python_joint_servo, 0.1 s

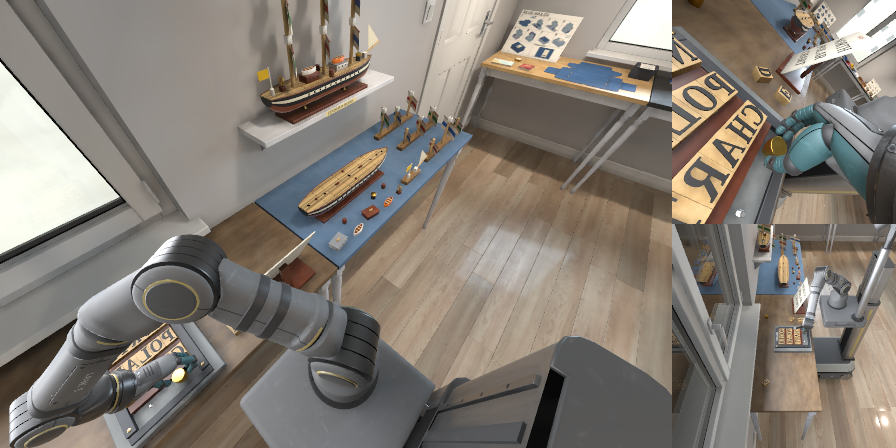R joints -26 46 35 93 142 -88 -8, 327 252 53, 0 0 -100, -10 -99 0, 33, tips 12 16 104, 20 62 105, 6 63 105. Torso joints 488. Base. Head -48 50. Camera -9 102 696, 43 -49 -76, -75 -67 0
arm.servo_j([-0.461, 0.801, 0.619, 1.622, 2.479, -1.538, -0.138])
arm.gripper.move(0.033)
arm.move_thumb(0.012, 0.016, 0.104)
arm.move_index(0.020, 0.062, 0.105)
arm.move_middle(0.006, 0.063, 0.105)
torso.move(0.488)
base.move(0.000, 0.000, 0.000)
head.move(-0.843, 0.865)

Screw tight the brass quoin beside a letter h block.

arm.servo_j([-0.442, 0.661, 0.691, 1.893, 2.176, -1.348, -0.470])
arm.gripper.move(0.034)
arm.move_thumb(0.013, 0.016, 0.104)
head.move(-0.842, 0.864)
